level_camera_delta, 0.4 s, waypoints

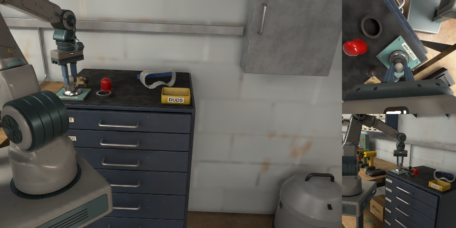R -378 363 1048, 0 100 1, -58 0 -82, 23. Base. Camera 425, 1 43 90, 100 -3 0

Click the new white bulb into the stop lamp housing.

R500516500499500500490
